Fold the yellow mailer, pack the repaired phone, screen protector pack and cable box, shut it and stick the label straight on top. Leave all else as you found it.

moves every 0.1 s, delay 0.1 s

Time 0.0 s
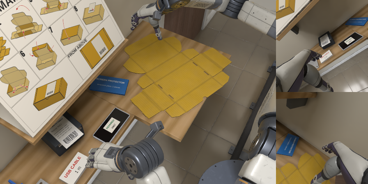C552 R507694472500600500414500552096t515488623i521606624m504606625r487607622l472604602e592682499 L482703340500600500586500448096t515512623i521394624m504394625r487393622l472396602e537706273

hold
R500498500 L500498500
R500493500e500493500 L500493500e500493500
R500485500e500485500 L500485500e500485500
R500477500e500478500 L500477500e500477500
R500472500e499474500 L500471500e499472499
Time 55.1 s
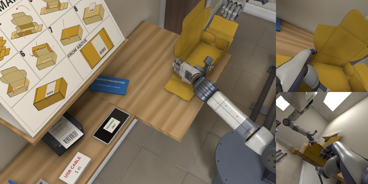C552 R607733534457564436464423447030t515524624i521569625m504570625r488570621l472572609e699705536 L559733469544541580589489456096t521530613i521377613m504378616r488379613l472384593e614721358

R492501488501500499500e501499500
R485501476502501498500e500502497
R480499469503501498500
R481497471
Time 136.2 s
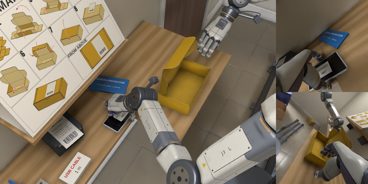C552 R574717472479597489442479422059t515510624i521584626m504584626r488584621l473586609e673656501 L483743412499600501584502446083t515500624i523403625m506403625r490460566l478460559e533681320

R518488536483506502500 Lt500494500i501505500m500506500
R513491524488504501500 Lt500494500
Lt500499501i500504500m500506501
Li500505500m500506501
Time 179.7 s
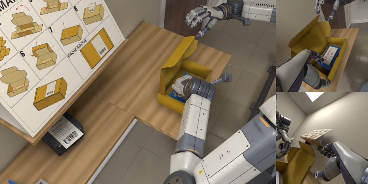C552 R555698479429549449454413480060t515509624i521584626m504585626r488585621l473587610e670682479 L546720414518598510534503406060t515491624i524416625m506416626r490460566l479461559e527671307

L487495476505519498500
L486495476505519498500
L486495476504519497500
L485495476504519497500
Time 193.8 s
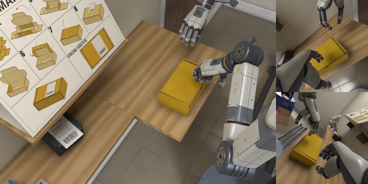C552 R555711477490599486447483417030t515525624i522570625m504570625r488570622l473572609e650666501 L566717430505600498586494450074t515498625i524408625m506410626r490460566l478461559e569699343

L500500500
R500500500
hold
L499500501
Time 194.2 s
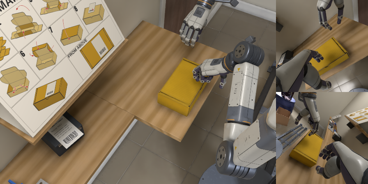C552 R555710477490598486447483417030t515525624i522570625m504570625r488570622l473572609e650666501 L566717430505600497586495450074t515498625i524408625m506409626r490460566l478461559e569699343

hold
hold
hold
L484499484502500503500t500495500i500506500m500506500
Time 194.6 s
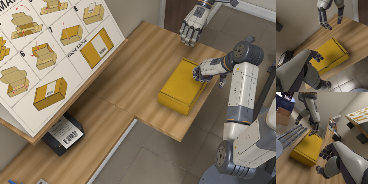C552 R555710477490598486447483417030t515525624i522570625m504570625r488570622l473572609e650666501 L566717430505600497586494450074t515498625i524408625m506409626r490460566l478461559e569699343

L468497468504500507500t500489500i500512500m500512500
L457496457505500509500t500489500i500512500m500512500
L457496457506501509500t500490500i500512500m500512500e474487441
L457497458506501509500t500490500i500512500m500512500e474482440
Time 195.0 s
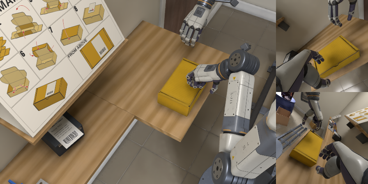C552 R555710477490598486447483417030t515525624i522570625m504570625r488570622l473572609e650666501 L556716421498600501586503450056t515489625i524419625m506419626r490460566l478461559e564698331

L458497459505500509500t500491500i500505500m500506500e476477440
L458497460505500508500t500492500i500505500m500505500e480473441
L456497459505500508500t500498499i500503500m500503499e481467441
L454497461505501508500t501494498i499507499m500506498r500500498l501499498e481462444
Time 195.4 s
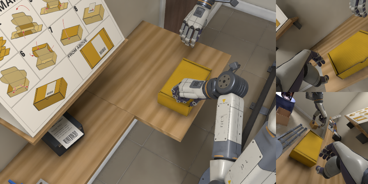C552 R555710477490598486447483417030t515525624i522570625m504570625r488570622l473572609e650666501 L539714405486599509585516450036t515479625i524428625m506428626r490460566l478461559e554690308

L453498464505502508500t500497499i500501499m500502499r499500500l501500500e482458449
L450499468505502507500t500491499i499503499m500503499r500500499l500499499e482456456
L448501471504503507500t500501501i500499501m500499501r500500501l500500501e484457462
L447501472504504506500t500495500i500503500m500502500r500500499l500500499e485457468
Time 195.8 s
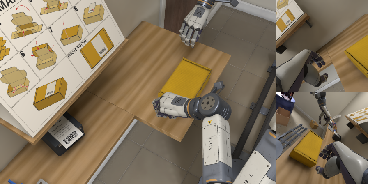C552 R555710476490598486447483417030t515525624i522570625m504570625r488570622l473572609e650666501 L520713392477596516581528449026t515474623i523432624m506433624r490460565l479461559e547674288

L447502473504504506500t500504501i501498501m500497501r500500501l500500501e488460474
L447502473504504505500
L447502474504504506500
L446501474504504506500i500499500
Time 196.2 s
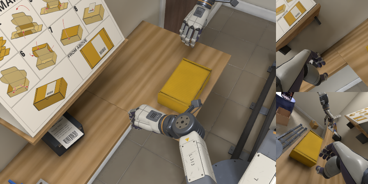C552 R555710477490598486447483417030t515525624i522570625m504570625r488570622l473572609e650666501 L499714381470593522576537447027t515474624i524432625m506431625r490460565l478461559e542658277

L446501474505504506500
L447501474505504505500
L446502474504504506500
L447502475504504506500
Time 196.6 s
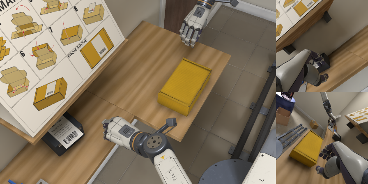C552 R555710477490598486447483417030t515525624i522570625m504570625r488570622l473572609e650666501 L478714372465589529570546445030t515475624i524431625m506430625r490460566l478461559e541651273

L450502476504504505500
L467501483
L485500492501501502500
hold
